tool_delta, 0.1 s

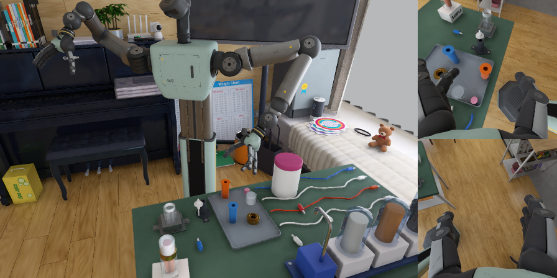R -671 293 1190, -21 73 -65, -97 -24 4, 126, tips 0 -75 145, 23 74 147, 0 74 147, -23 74 147. L 105 658 988, -65 64 -42, -55 0 84, 106, tips 0 63 146, 23 -103 129, 0 -61 147, -23 -103 129. Base. Camera 838, -1 48 87, 100 1 0

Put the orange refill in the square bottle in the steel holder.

R500500500 L479500534500500500485t500494500i500500500m500511500r500500500 B500500500
